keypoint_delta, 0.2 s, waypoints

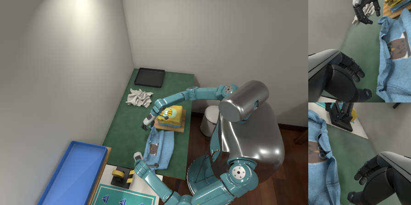R -98 1118 644, -5 100 -2, -87 -5 -49, 28, tips 15 25 124, 21 68 125, 4 68 126. L -150 1117 387, -4 100 4, 43 5 -90, 28, tips 15 -25 125, 21 -68 125, 4 -68 125. Base. Camera 1195, -4 78 62, 100 5 0

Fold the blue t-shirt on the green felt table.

R490485491500499504504500496t500500500i500500500m500500500 L492486508507499497500499503t500500500i500500500m500500500
